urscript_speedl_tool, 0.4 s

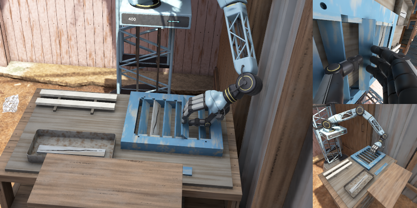R 181 1050 1341, -73 68 6, -68 -73 6, 16, tips 0 -17 175, 30 23 179, 0 23 179, -30 14 176. Camera 1866, 2 59 81, 100 -4 0

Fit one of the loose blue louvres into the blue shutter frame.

speedl(in_tool([0.000, 0.000, 0.000, 0.00, 0.00, 0.00]), a=5)
rq_move(212)
set_thumb([0.000, -0.014, 0.000])
set_index([0.000, 0.002, 0.000])
set_middle([0.000, 0.002, 0.000])
set_ring([0.000, 0.000, 0.000])
